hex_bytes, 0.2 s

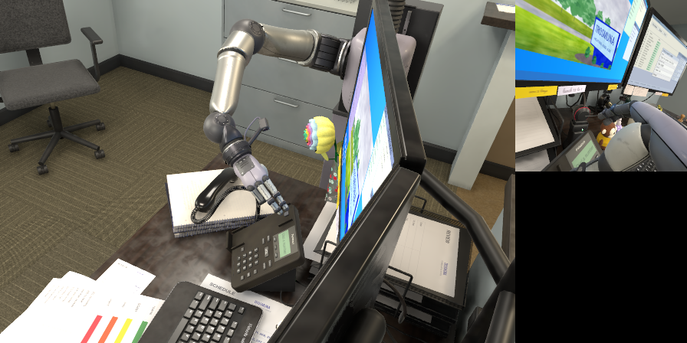R 78 593 684, 62 77 -16, 13 -30 -95, 74, tips 13 -4 105, 20 83 106, 5 83 106, -8 34 55. Camera 795, 4 61 79, 100 -6 0

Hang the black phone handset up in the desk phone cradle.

80464375F8DC75268D143800800800800800800800800800800800800
